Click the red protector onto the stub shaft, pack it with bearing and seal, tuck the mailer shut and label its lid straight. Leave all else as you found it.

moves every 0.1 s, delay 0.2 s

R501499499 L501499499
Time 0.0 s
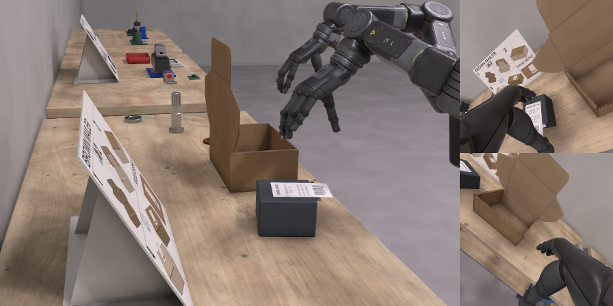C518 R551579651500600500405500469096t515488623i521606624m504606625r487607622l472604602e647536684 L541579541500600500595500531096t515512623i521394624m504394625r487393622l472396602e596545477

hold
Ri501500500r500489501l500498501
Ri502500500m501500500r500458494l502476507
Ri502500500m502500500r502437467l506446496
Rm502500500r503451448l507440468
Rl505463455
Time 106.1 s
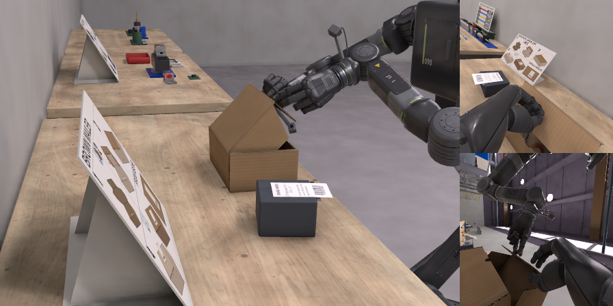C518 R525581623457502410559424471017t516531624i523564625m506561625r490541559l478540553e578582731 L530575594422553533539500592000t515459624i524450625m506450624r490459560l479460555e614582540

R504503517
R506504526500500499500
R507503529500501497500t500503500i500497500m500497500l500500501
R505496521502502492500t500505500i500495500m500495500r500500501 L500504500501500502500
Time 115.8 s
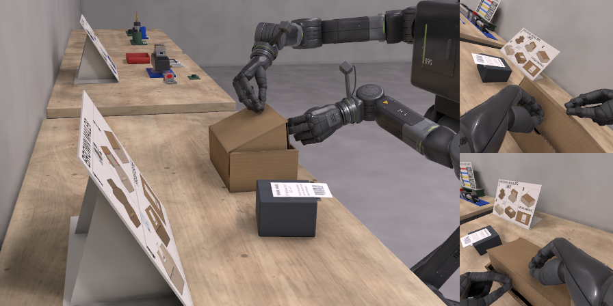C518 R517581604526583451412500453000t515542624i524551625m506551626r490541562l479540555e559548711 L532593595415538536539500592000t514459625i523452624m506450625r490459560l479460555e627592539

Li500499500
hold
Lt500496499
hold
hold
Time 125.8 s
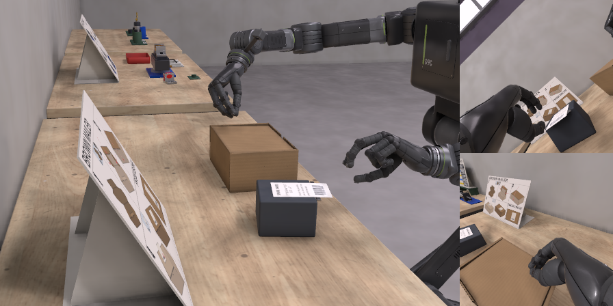C518 R501587611526583451412500453000t515542624i524550625m506550625r490542560l478540555e559551708 L560593520415549483550586500023t515472624i524435626m506435625r490460566l479461560e691581524

L483519501
L481519501t500498501i500501500m500501500
L481514501t501497500i500503500
L483507501t500499500i500501500
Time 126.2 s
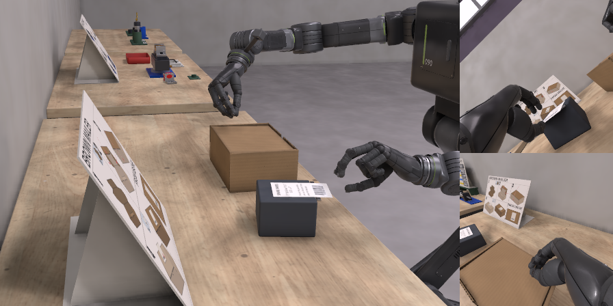C518 R501587611526583451412500453000t515542624i524550625m506550625r490542560l478540555e559551708 L555599520415549483550586500023t515472624i524435626m506435625r490460566l479461560e687586526

L485503501500499500500
L487501501
L492500501
hold
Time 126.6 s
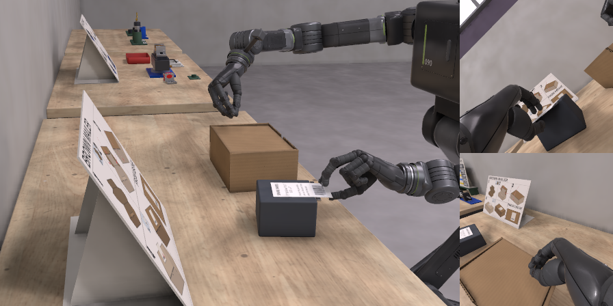C518 R501587611526583451412500453000t515542624i524550625m506550625r490542560l478540555e559551708 L548603520415549482550586500020t515471624i524436626m506436625r490460566l479461560e679591527

hold
Lt500498500i500504500m500502500
Lt500496500i500506500m500505500
Lt500496500i500506500
Lt500496500i500506500m500505500
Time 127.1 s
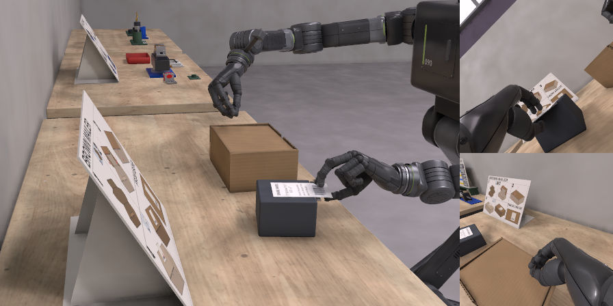C518 R501587611526583451412500453000t515542624i524550625m506550625r490542560l478540555e559551708 L547603520415550482550586500019t515471624i524437626m506436625r490460566l479461560e677593528

Rt501504499 Lt500496500i500506500m500505500
Lt500496500i500506500m500505500
Lt500496500m500505500
Lt500496500i499501499m500505500
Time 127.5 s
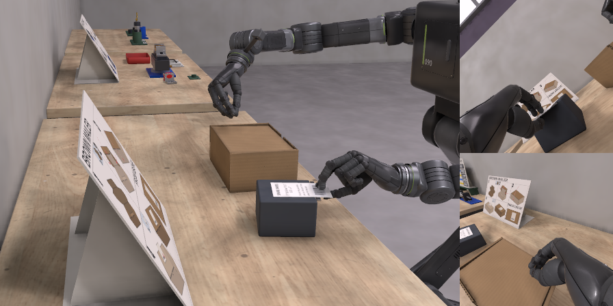C518 R501587611526583451412500453000t515542624i524550625m506550625r490542560l478540555e559551708 L547603520415550482550586500007t515466624i524444626m506443625r490460566l479461560e677593528

Lt501495498i499505498m500501499
Lt502486495i497510496m500504497r500500497l500500498
Lt502478490i496515494m499509494
Lt502478490i496516493m499510494r500500497l501500497
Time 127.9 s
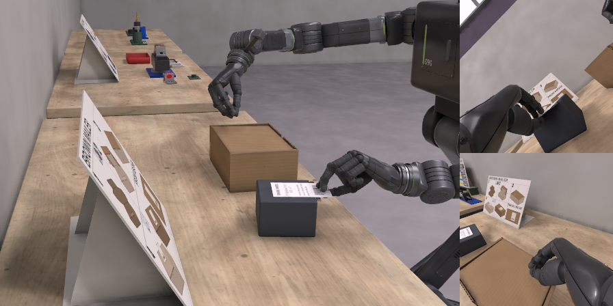C518 R501587611526583451412500453000t515542624i524550625m506550625r490542560l478540555e559551708 L547603520415549482550587500001t515463625i524446626m506447625r490460566l479461560e677593528

Lt502479491m499511494r500500497
Ri500498499 L500497501t503481492r500500497l501499497
L499492502i494515494r500500497
L497486502t502480491m500508495r500500497l500500498
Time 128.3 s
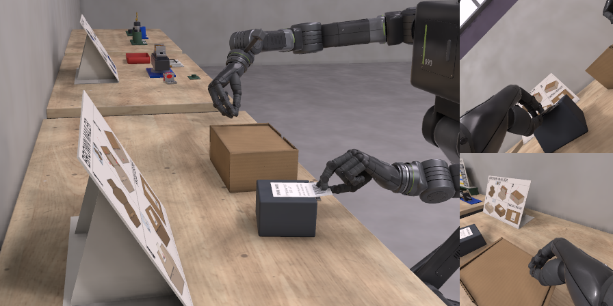C518 R501587611526583451412500453000t515542624i524550625m506550625r490542560l478540555e559551708 L546602519415549482550587500000t515460623i526448626m506448624r490460562l479461556e677593528

L496482502m500507496r500499497l500500498
L494477501
L494475501
L495473501m499509496r500499498l500499499
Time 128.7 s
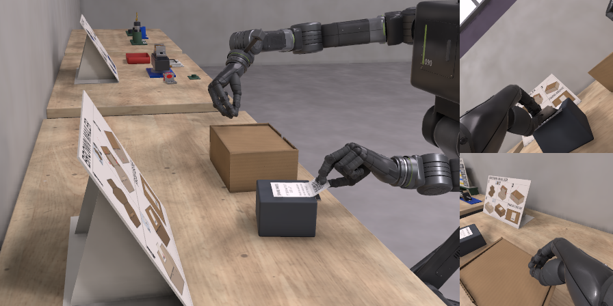C518 R501587611526583451412500453000t515542624i524551625m506550625r490542560l478540555e559551708 L545598520415550482550586500000t515459623i522450625m506449623r490460559l479460553e676593528

L497471501
L499467501
L501464502m500509495r499499499l500499499e498464481
L501462502e499462482
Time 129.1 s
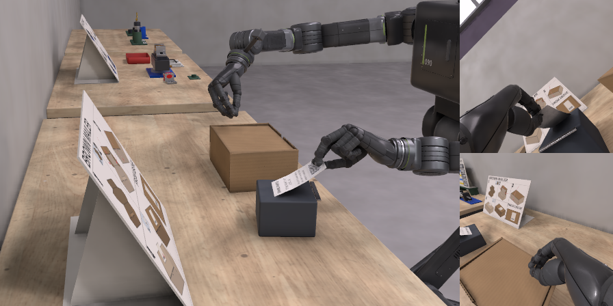C518 R501587611526583451412500453000t515542624i524551625m506550625r490542560l478540555e559551708 L543588520415550482550586500000t514459623i522449625m505449624r490459557l478459552e674582520

L502463501e499465486
L502469501e500473490
Rt500504499 L501477501e499482494
L501488501t502481492r500499500e499491497
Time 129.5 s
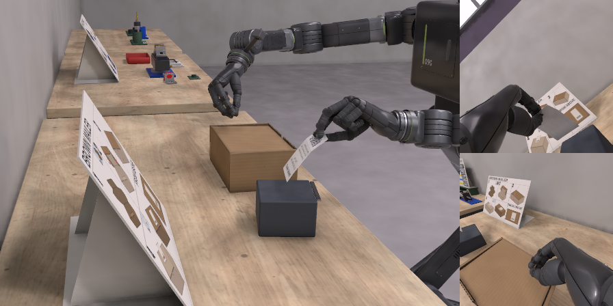C518 R501587611526583451412500453000t515542624i524551625m506550625r490542560l478540555e559551708 L543574520415550482550586500000t515459623i522449625m506449624r490458556l478458551e673568513

L501494501e500496499
hold
hold
hold
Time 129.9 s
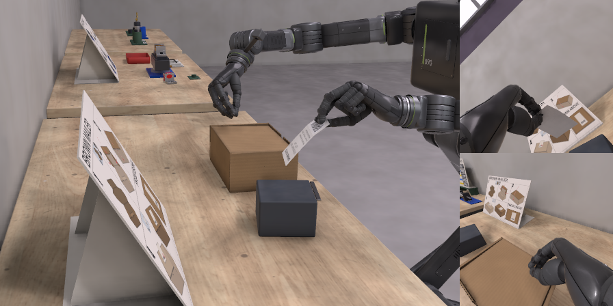C518 R501587611526583451412500453000t515543624i524551625m506550625r490542560l478540555e559551708 L543568519415550482550586500000t514459623i522449625m506449624r490457556l478458551e673562511

L496499513
L492499525500499500500
L486500539499498500500
L483501549499497500500
